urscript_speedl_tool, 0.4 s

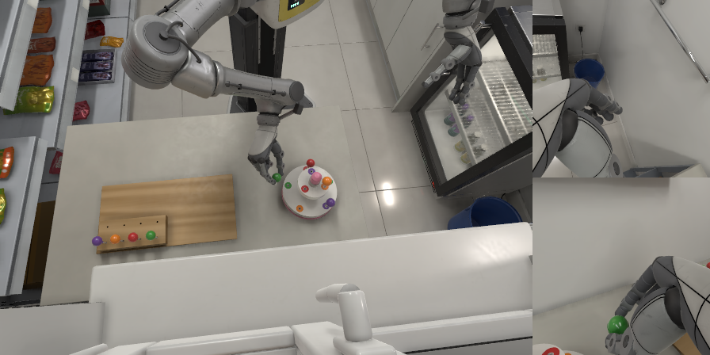R 47 802 310, 37 76 -53, -63 -20 -75, 11, tips 15 30 134, 17 67 135, 7 48 67, -11 47 60. L 464 610 469, -35 66 -67, -90 -44 4, 104, tips 9 10 133, 25 -112 135, 6 -113 135, -11 -113 131. Base. Camera 950, 2 93 36, 100 -2 0

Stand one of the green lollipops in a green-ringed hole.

speedl(in_tool([0.029, -0.084, 0.053, 0.05, 0.00, -0.03]), a=5) # right
rq_move(255) # right
set_thumb([0.000, 0.000, 0.000]) # right
set_index([0.000, 0.000, 0.000]) # right
set_middle([0.000, 0.000, 0.000]) # right
set_ring([0.000, 0.000, 0.000]) # right
speedl(in_tool([0.000, 0.000, -0.001, 0.00, 0.00, 0.00]), a=5) # left
rq_move(0) # left
set_thumb([0.000, 0.000, 0.000]) # left
set_index([0.000, 0.000, 0.000]) # left
set_middle([0.000, 0.000, 0.000]) # left
set_ring([0.000, 0.000, 0.000]) # left
set_base([0.000, 0.000, 0.000])
